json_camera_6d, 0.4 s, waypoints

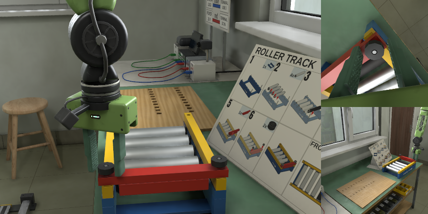R -97 115 666, 2 95 32, -94 -10 32, 42. Base. Camera 434, -2 -95 -32
{"arm": {"position": [-0.097, 0.115, 0.666], "rotation": [-0.337, 0.309, -0.889, -0.941, -0.095, 0.324], "gripper": 0.042}, "base": [0.000, 0.000, 0.000]}

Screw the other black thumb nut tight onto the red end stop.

{"arm": {"position": [-0.100, 0.026, 0.650], "rotation": [-0.140, 0.322, -0.936, -0.990, -0.029, 0.138], "gripper": 0.042}, "base": [0.000, 0.000, 0.000]}
